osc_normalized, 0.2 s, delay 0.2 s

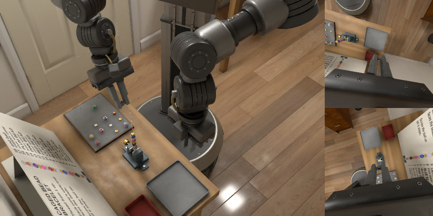R 549 58 271, 19 36 -91, 88 -47 0, 15. L 609 281 277, 0 -1 -100, 40 92 0, 11. Base. Camera 1090 430 1045, -57 -26 -78, -41 91 0

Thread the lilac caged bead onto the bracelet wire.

[0.010, 0.039, -0.037, 0.000, 0.000, 0.000, 0.83, 0.000, 0.000, 0.000, 0.000, 0.000, 0.000, 0.99, 0.000, 0.000, 0.000]
